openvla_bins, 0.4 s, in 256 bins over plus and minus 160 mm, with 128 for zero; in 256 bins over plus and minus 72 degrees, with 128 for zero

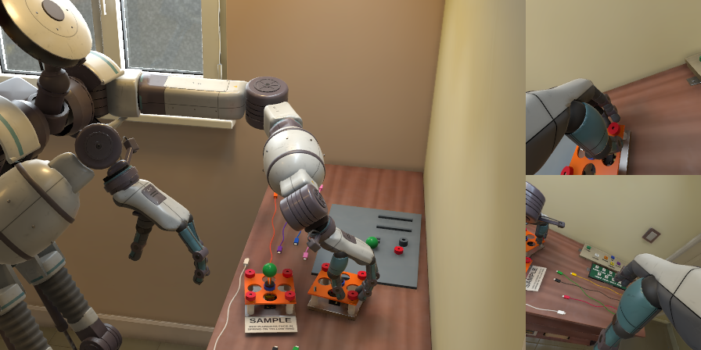R -177 161 1322, -1 89 45, 92 19 -35, 119, tips 21 -14 152, 30 130 154, 6 130 155. L 206 273 1653, -1 90 44, -99 6 -15, 28, tips 21 -34 153, 34 -82 155, 9 -82 155. Base. Camera 1059, 1 -89 -45

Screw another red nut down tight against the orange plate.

128 128 128 128 128 128 255 128 128 128 128 128 128 128 128 128 129 127 126 132 73 95 59 128 128 128 128 129 128 128 128 128 128 128 128
